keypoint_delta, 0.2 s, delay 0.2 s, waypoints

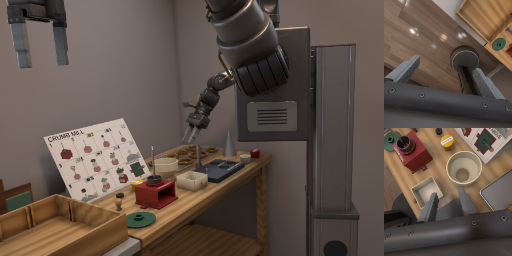R -39 362 1535, -50 81 -31, -52 1 85, 41. L -275 -7 690, 0 100 0, 19 0 98, 110. Base. Camera 539, -1 20 98, 100 6 0

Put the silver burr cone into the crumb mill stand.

R532497562495493494493493492 L499500500 B500500499
